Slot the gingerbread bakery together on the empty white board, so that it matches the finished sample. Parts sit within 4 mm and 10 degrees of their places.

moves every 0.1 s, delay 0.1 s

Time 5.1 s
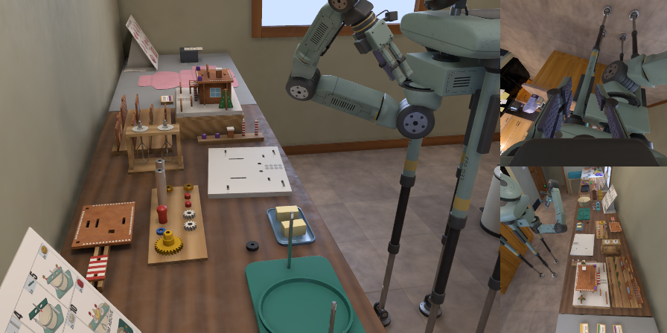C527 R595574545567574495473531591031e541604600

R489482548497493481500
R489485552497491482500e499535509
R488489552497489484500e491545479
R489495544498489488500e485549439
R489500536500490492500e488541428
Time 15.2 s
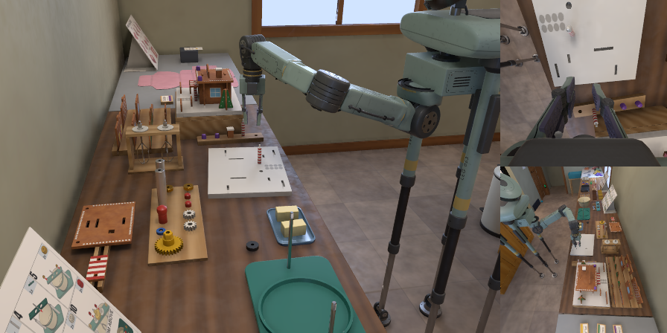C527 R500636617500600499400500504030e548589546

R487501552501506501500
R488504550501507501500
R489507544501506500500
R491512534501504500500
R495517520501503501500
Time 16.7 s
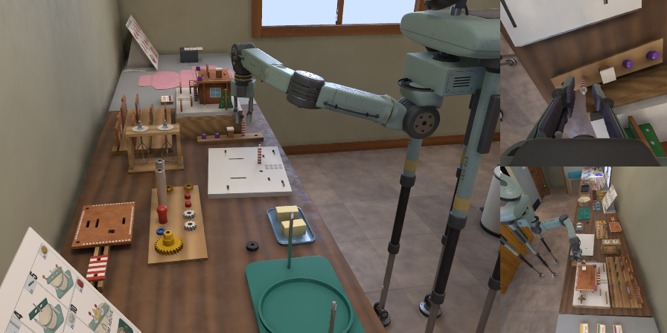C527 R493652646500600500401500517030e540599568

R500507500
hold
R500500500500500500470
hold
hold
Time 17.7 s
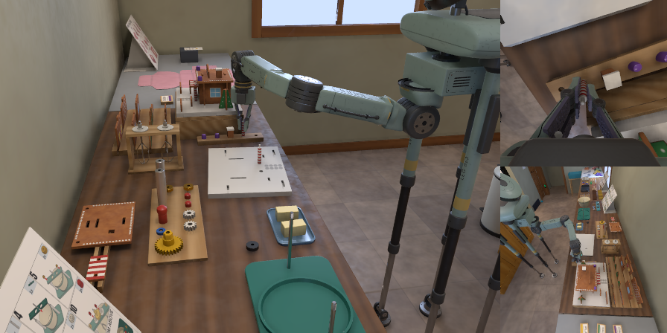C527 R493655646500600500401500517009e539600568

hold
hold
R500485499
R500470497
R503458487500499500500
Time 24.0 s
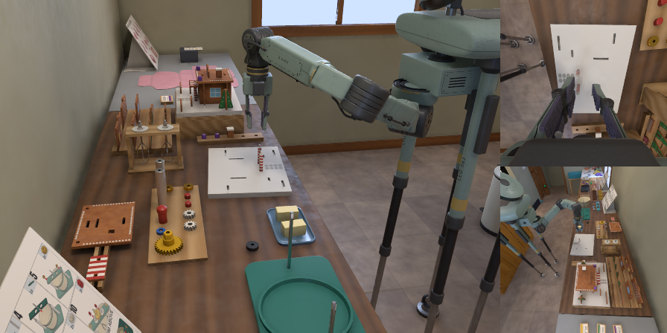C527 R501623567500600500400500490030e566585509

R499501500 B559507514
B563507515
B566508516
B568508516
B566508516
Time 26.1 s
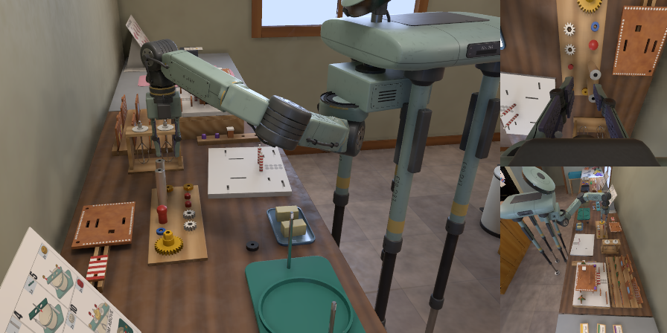C527 R444622516500600500402500480041e518586470

R478510451
R478513450
R478515451
R478516450499501501500
R479517451
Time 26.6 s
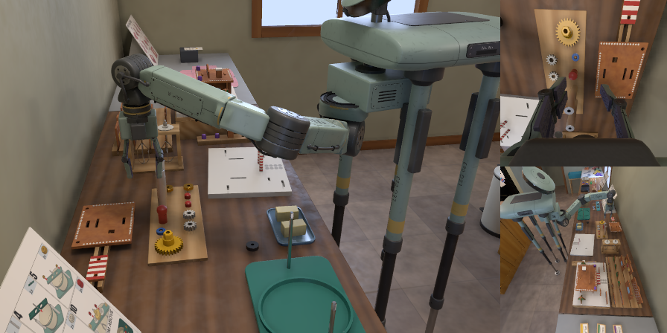C527 R433628491500600501402501480058e517592469

R479519452
R479521452
R478523452
R479525454
R480528456
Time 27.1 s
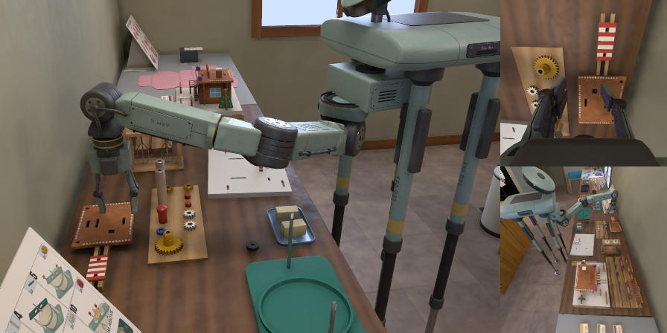C527 R422638466500600501402500481058e509599472

R482531461
R485534467499501501500
R490532480
R495528490
R497516497
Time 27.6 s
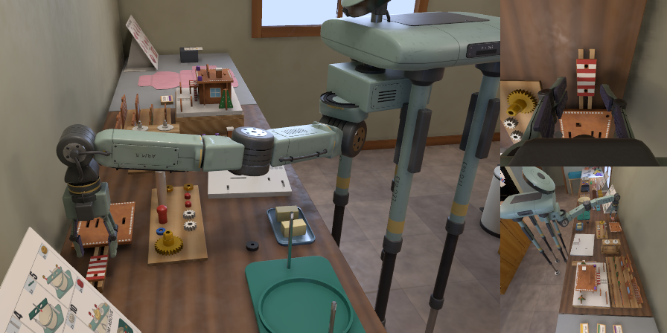C527 R416654450500600501402500482058e501607478

hold
hold
hold
R500507500
R499514500
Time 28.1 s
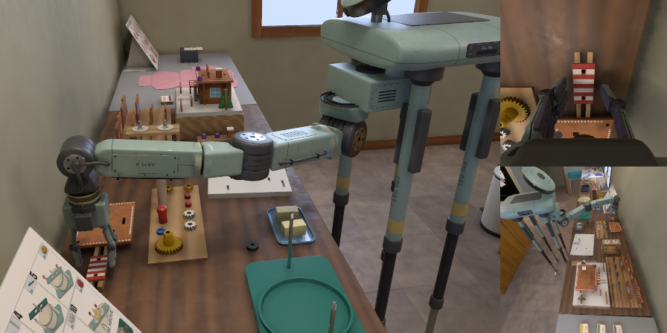C527 R415657449499600500402499482058e501608477

R499517500
R499513500
R500507500
hold
hold
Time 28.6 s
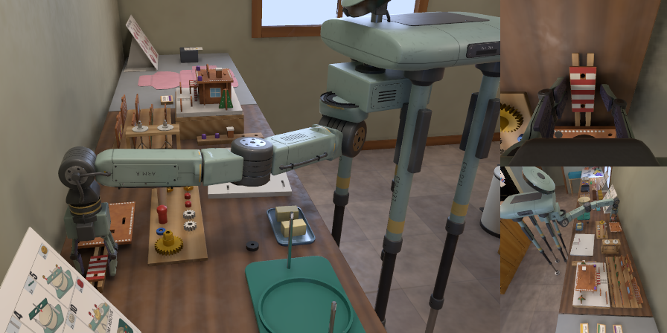C527 R415663449499600500402499481058e501611476

R500500501500500500460
R500500501500500500460
R500500500500500500460
R500500500500500500460
R500500500500500500460
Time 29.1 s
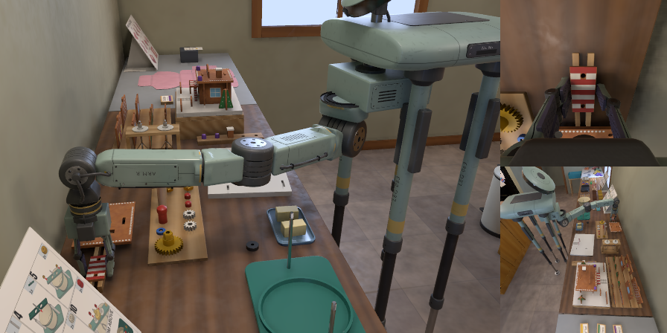C527 R415663449499600500402499481039e501611476

R500500500500500500490
R500500500500500500490
R500500500500500500490
hold
hold
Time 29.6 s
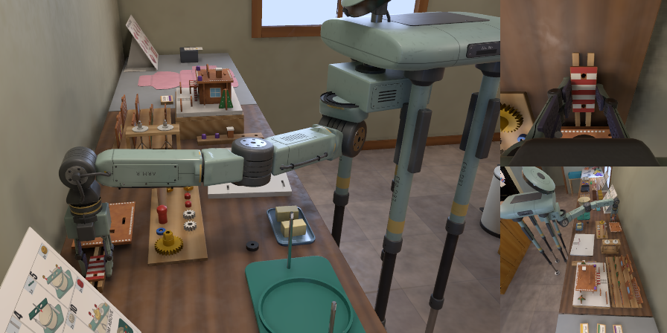C527 R415663449499600500402499481038e501611476

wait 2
R502485501
R504468502
R506452504
R508446505
R510444507
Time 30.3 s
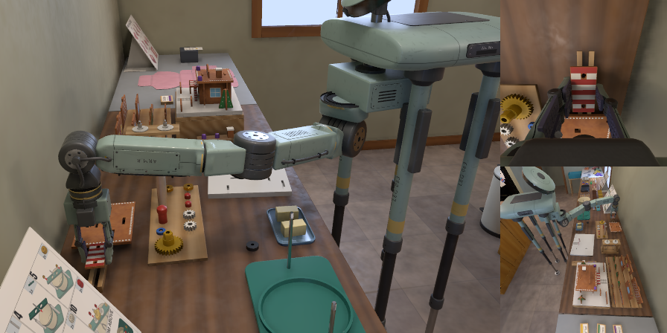C527 R417649450499600500402499481038e503602477

R512444507
R514445508
R513452508
R509471505
R503490502
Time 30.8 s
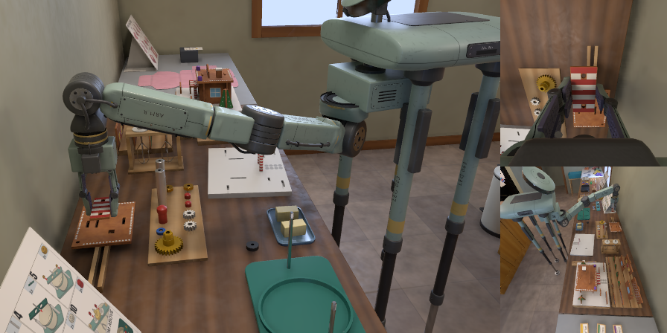C527 R423622454499600500402499481038e506590479

R500500500
hold
hold
B499498500
B498496501
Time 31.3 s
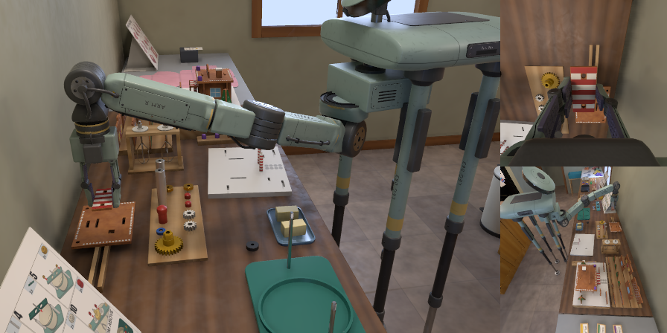C527 R423621454499600500402499481038e506590479

B497493502
B496490503
B494486504
B493483505
B492480506
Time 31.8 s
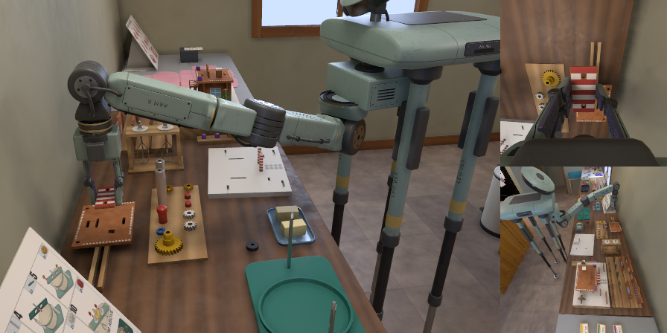C527 R424622458499600500402499480038e507590484

B492478506
B490475507
B489473508
B488470509
B488467509
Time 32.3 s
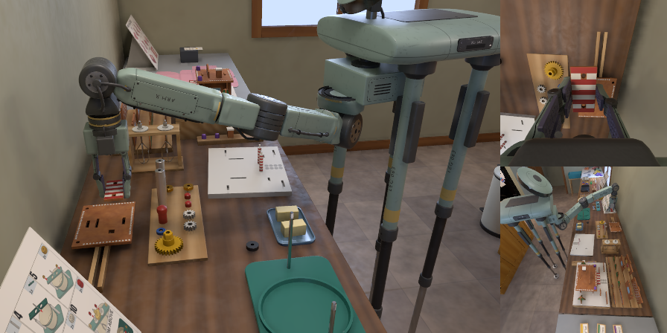C527 R427621467499600500402499478038e508590495

B487465510
B486463510
B485461511
B484459511
B483457512
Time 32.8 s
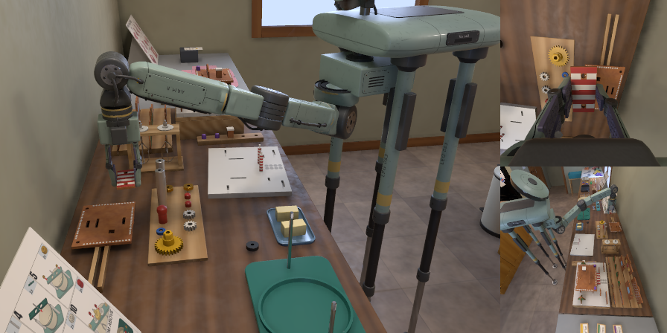C527 R430621480499600500403499474038e510590512

B483456512
B483456513
B483454514
B482453514
B482453513
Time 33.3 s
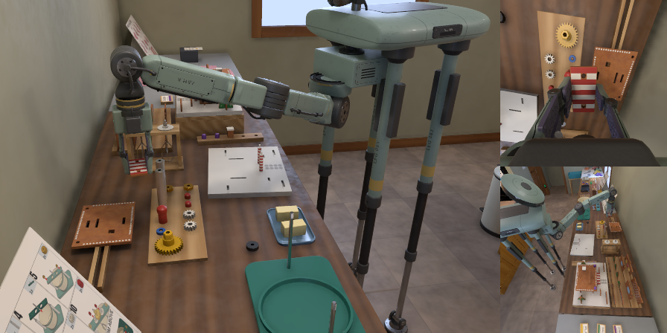C527 R433621496499600500405499470038e512590532

B481452513
B481452513
B481451514
B482452514
B482453514
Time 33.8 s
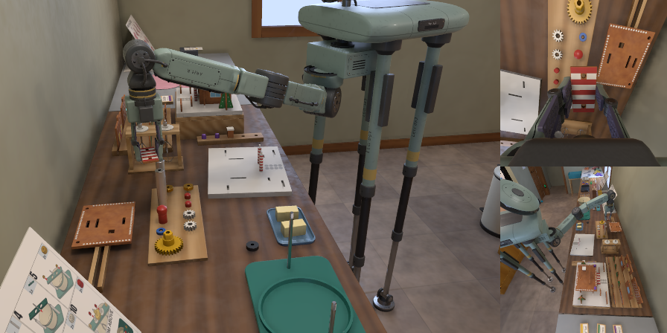C527 R436621514499600500406499465038e513590554

B482453513
B482453513
B483455512
B483457512
B483457513
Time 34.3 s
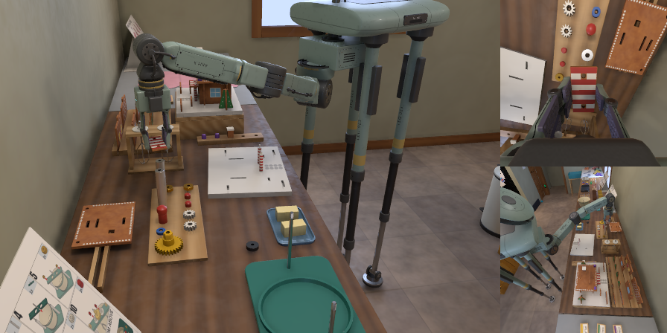C527 R437621531499600500408499461038e512590575

B484459512
B485461511
B486463510
B487465510
B488467509
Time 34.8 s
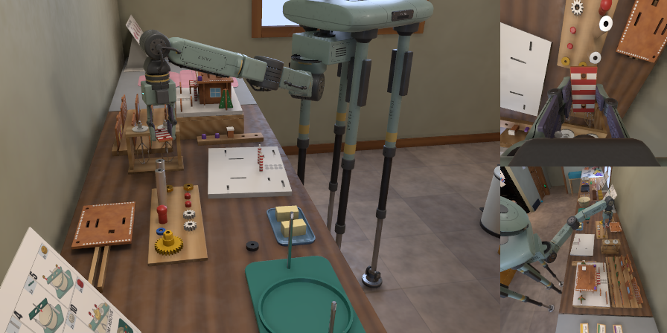C527 R438621546499600500410499457038e511590592

B488469509
B489473508
B490475507
B491477506
B492480506
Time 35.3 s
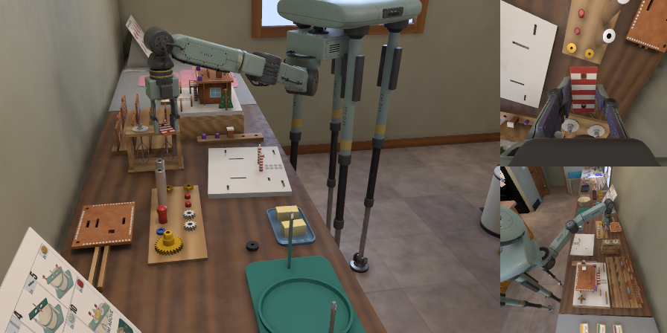C527 R438621556499600500411499455038e510590604

B493483505
B495486504
B496489503
B497492502
hold
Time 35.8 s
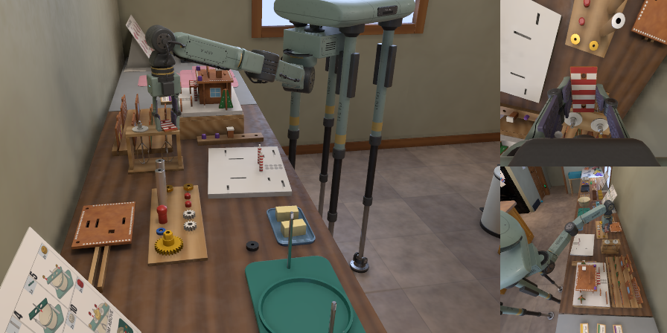C527 R438621562499600500412499453038e509590610

hold
hold
hold
hold
R513499503500502500500
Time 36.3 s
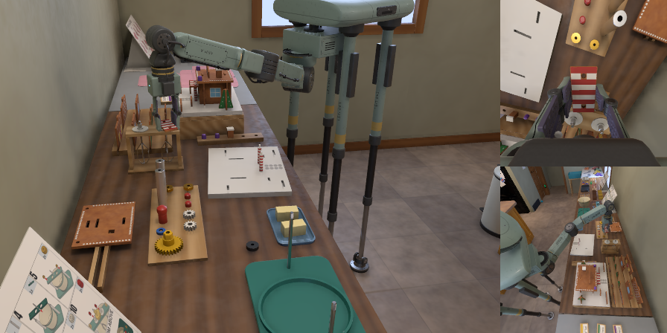C527 R438621562499600500412499453038e509590610

R528500506500504500500
R543502509500507500500
R549506512501508500500
R552510513501508500500
R553511513502508500500
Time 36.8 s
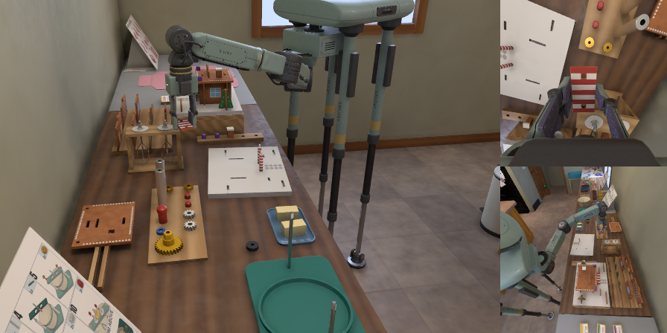C527 R455623567499600498408498462038e538590602

R553511513502509499500
R552512512501509499500e555502502
R552514512501509499500e557497508
R552514513501508499500e555500510
R551515513501508499500e553508511
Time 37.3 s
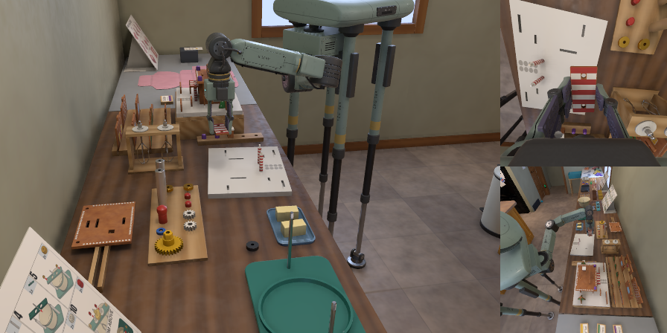C527 R482629573499600499403499477038e568592603

R551517512501508499500
R548518511501508500500e547506517
R542519510501507500500e541497520
R530521508501505499500
R517520504501503499500
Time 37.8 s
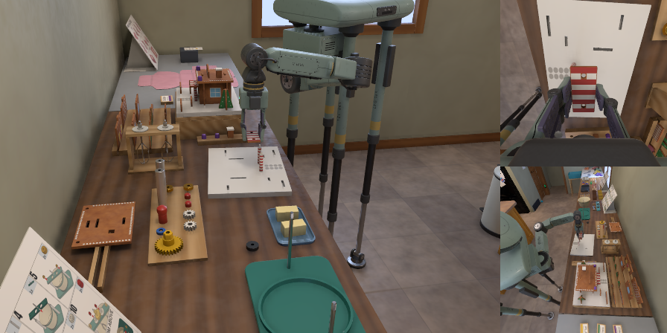C527 R506639579499600499401499490038e590594612

R507514502
hold
hold
hold
R500500499
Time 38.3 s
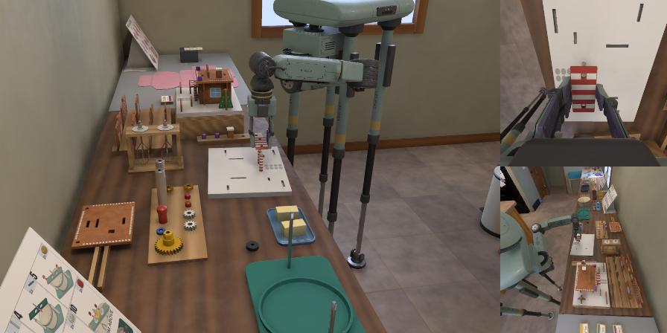C527 R508643580500600500400500491038e592596612

R500502500
R500505500
R500506500
R500506500
R500506501
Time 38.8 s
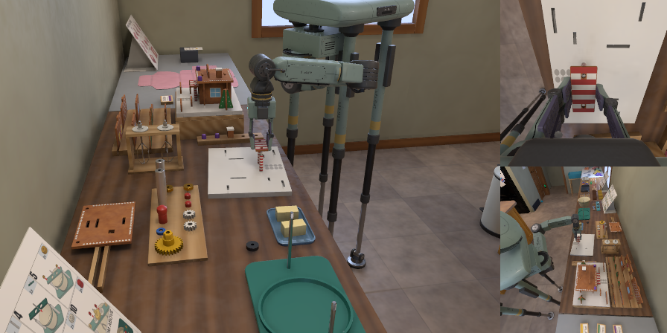C527 R508645580500600500400500491038e592597612

R500506501
R500506500
R500506500
R500506500
R500504500
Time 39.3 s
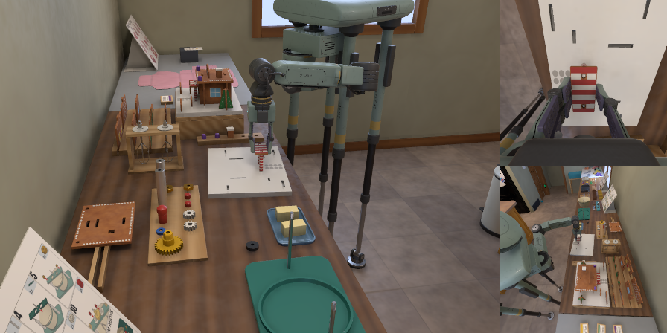C527 R508648580500600500400500491038e593599612

hold
hold
R500500500500500501519
hold
hold
hold
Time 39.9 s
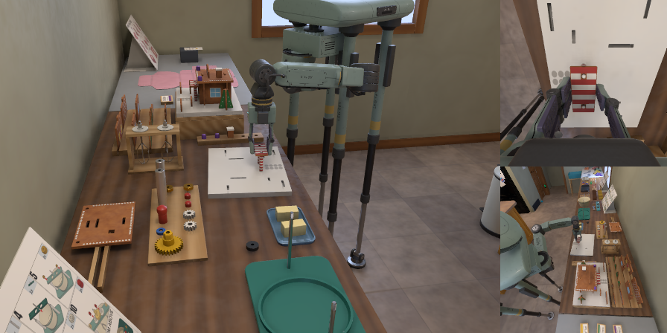C527 R508649580499600500400499491048e593599612

hold
hold
hold
R498490501
R495476503
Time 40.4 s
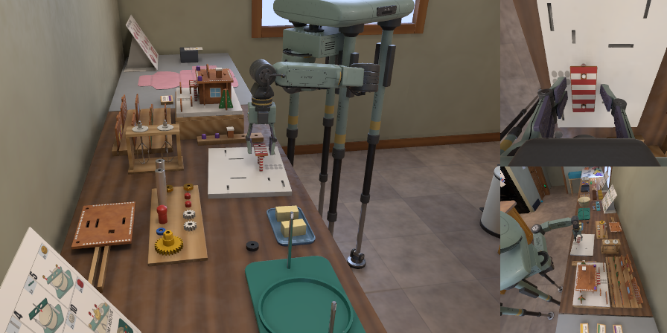C527 R508648580499600500400499491057e593599612

R482471510
R465477519500499500463
R453487526
R449492529500498500500
R449496529500498500500
